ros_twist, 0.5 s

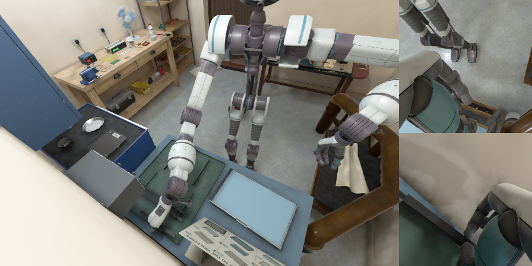R 918 -254 38, 13 -37 -92, 96 -20 21, 2, tips 24 42 133, 27 72 136, 9 56 79. L 413 464 209, 39 24 -89, 69 56 46, 25, tips 21 -35 153, 30 -81 155, 6 -81 155. Base. Camera 1038 142 992, -59 -33 -74, -38 92 -10

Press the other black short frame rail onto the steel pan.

right_twist: {linear: {x: -0.075, y: 0.068, z: 0.108}, angular: {x: 0.28, y: -0.36, z: 0.29}}
right_gripper: {position: 0.000}
right_thumb: {thumb_x: 0.000, thumb_y: 0.000, thumb_z: 0.000}
right_index: {index_x: 0.000, index_y: 0.000, index_z: 0.000}
right_middle: {middle_x: 0.000, middle_y: 0.000, middle_z: 0.000}
left_twist: {linear: {x: 0.000, y: 0.000, z: 0.000}, angular: {x: 0.00, y: 0.00, z: 0.00}}
left_gripper: {position: 0.025}
left_thumb: {thumb_x: 0.000, thumb_y: 0.000, thumb_z: 0.000}
left_index: {index_x: 0.000, index_y: 0.000, index_z: 0.000}
left_middle: {middle_x: 0.000, middle_y: 0.000, middle_z: 0.000}
cmd_vel: {linear: {x: 0.000, y: 0.000}, angular: {z: 0.000}}
